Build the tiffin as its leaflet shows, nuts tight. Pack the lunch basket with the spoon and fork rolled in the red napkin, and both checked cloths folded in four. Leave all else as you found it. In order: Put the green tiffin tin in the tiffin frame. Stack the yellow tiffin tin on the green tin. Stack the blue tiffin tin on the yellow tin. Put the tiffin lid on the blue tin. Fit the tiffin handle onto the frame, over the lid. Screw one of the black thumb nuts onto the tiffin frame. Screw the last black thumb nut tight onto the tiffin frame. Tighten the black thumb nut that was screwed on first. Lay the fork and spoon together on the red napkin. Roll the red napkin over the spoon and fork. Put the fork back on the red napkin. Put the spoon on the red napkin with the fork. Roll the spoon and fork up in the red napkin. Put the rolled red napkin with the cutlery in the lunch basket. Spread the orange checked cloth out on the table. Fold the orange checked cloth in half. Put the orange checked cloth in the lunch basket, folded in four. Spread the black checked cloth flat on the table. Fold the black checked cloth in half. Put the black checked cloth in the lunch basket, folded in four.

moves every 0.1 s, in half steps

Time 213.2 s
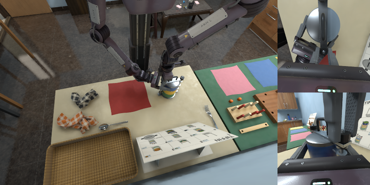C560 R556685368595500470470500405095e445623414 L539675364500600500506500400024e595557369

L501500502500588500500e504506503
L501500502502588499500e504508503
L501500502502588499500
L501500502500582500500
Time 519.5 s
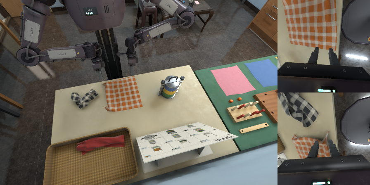C560 R433698389507592462489539591030e360627375 L488697398499592461490539591030e567608430

R505490502508512498500e465516555 L497488481510512497500
R509488500510512497500e470520562 L496488482510512497500
R508490498510512497500e475522572 L498490483510512497500
R508490498510512497500e483522578 L497490481510514497500
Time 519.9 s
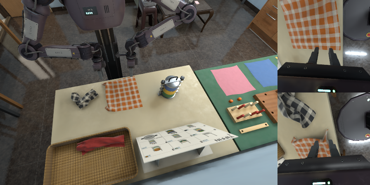C560 R435696389504595468498532595030e352632390 L488694393498594467499533594030e567608436

R508490498508512498500e492522582 L500490478512514496500
R508488498508514498500e500522587 L500490478512512496500
R510486497511516499500e514526605 L498488474513514496500e471530445
R513482498515520499500e539528633 L496484464518520496500e466520417
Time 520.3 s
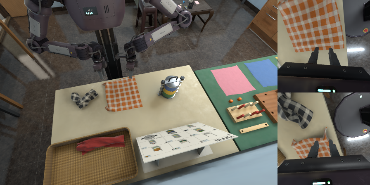C560 R437693389502597476509524597030e353638412 L487692388497597476509524596030e562615431

R513482498519524497500e564524643 L497480453522524494500e466504399
R513482498521526498500e583516628 L497478453522526494500e468482391
R513482498520526499500e592508604 L497476453521526492500e476450387
R513480500520526499500e592502577 L497474453521526492500e475432390
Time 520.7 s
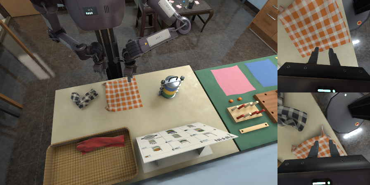C560 R440690388500600492527508596030e370641441 L487687377498600492528508596030e556611408

R516482501515528499500e568500542 L495478453517526494500e474434410
R519486502508530498500e533504508 L490486456510528497500e476450438
R520488504502530499500e510508488 L486490458504530498500e480462454
R521490505498530501500e505508482 L484492459500530500500e479466461
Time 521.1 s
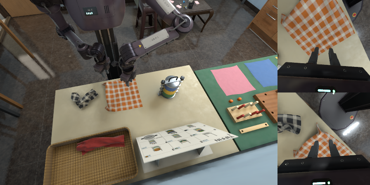C560 R444687388500600500548500588030e379642445 L485684367500600501548499587030e550600392

R521490505498530501500e505508482 L486494458498532501500e479464466
R522490505499530498500 L486494458498532501500e477466467
R522492505499530498500 L486494458500530500500e474464466
R521492505500532500500 L486492458500530500500e472462467
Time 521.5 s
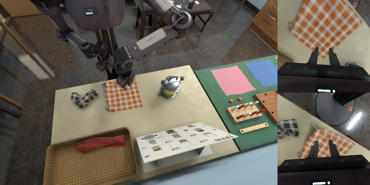C560 R449685389500600500567500574030e380643441 L482683357500600500568500573030e545592385

R518492505500532500500 L485492456500530500500e472462469
R521490505500530500500 L485492456500530500500e471464472
R521490505500530500500 L486492458500530500500
R522490505500530500500 L487494460500532500500
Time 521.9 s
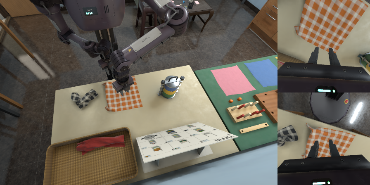C560 R453683390500600500583500555030e382645438 L479682347500600501583499555030e538584378

R522492505499530498500 L487494460498532501500
R521490505499530498500 L486492458498530501500
R521490505500530500500 L486492458500530500500
R521490505500530500500 L486492458500530500500
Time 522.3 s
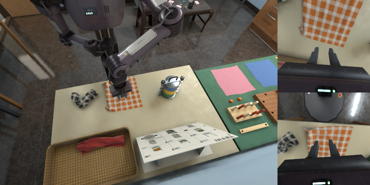C560 R458681390500600500594500534030e384646434 L476680337500600501594500534030e532582375

R516492505500524500500 L488494466500524500500
R508496503500512500500 L495496485500512500500
hold
hold
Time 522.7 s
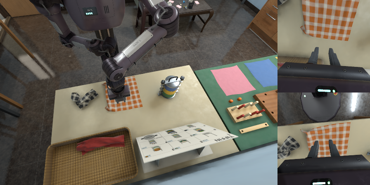C560 R461680391500600500597500523030e385646433 L474680333500600501597500523030e528581373

L499500503
R499514503 L497514504
R500542504500502500500 L496542506497502499500
R501562506 L497564508
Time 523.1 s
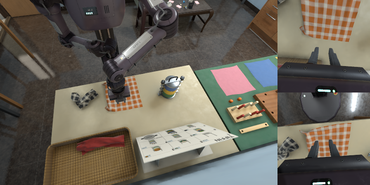C560 R461684391499600500597501523030e384646431 L474684333500600500597500522030e527584373

R503570505499502498500 L497570508
R503570505499502498500 L498570510
R502570508 L498570510500502500500
R502568508500502500500 L498568510
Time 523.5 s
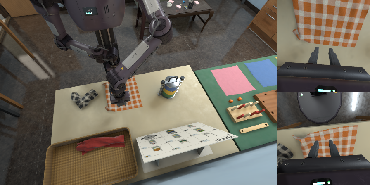C560 R461700392500600500598500522030e379647425 L474700335500600500598500521030e524593373

R501568506 L497568508498502501500
R501558506501502497500 L499558507
R500536504 L500536504
R501518502 L499518503
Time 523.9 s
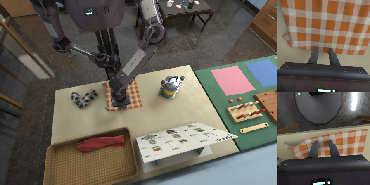C560 R462713393501600500598499520030e377647420 L474713336500600500598500520030e520600375

R501514502 L498512501
R499512503 L499510503
hold
L501504502
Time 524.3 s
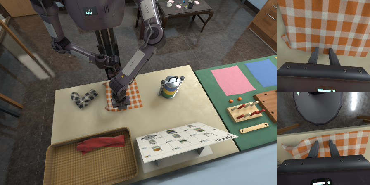C560 R462714393501600500598499520030e377647419 L473714336500600499598500521030e519601375

hold
hold
R499504503500500500494 L501504502500500500494
hold
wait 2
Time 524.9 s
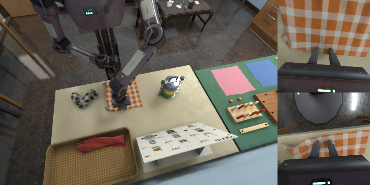C560 R462714393501600500598499520024e377647419 L473714336500600499598500520027e519601375

hold
hold
R499504503500500500496 L502504504500500500496
hold
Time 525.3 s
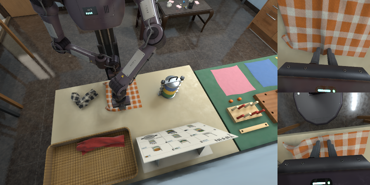C560 R462714393501600500598500520021e377647419 L473714336500600499598500520021e519601375

hold
hold
R498504501500500500494 L502504504500500500495
hold
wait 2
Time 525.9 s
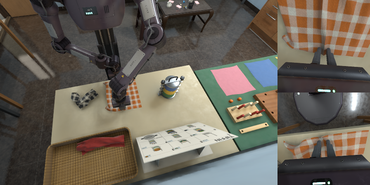C560 R462714393501600500598500520015e377647419 L473714336500600499598500520016e519601375

R499504503500500500496 L502504504502500499495
hold
hold
hold
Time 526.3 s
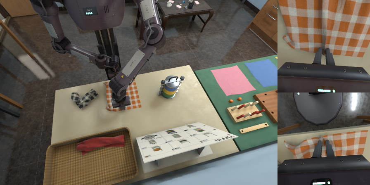C560 R462714393501600500598499520011e377647419 L473714336500600500598500520011e519601375

R499504503500500500496 L502504504500500500496
hold
L502504504499500498504
hold
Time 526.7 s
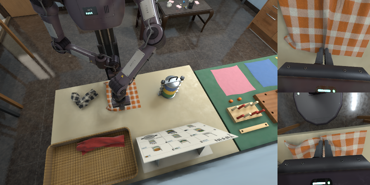C560 R462714393501600500598499520005e377647419 L473714336500600499598500520004e519601375

R499504503500500500495 L502504504500500500495
hold
hold
hold
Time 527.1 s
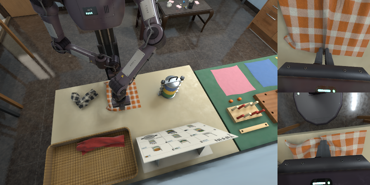C560 R462714393501600500598499520000e377647419 L473714336500600499598500520004e519601375

hold
hold
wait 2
R498488501
R500474500500500500540
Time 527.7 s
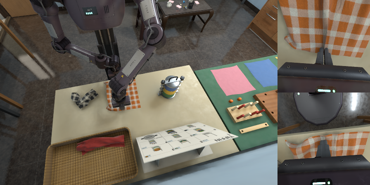C560 R462714393500600500598499520000e377647420 L473714336500600499598500520002e519601375

R501478497500500500540
R500490496498500501540
R501498497498500501540
R500500500500500500540
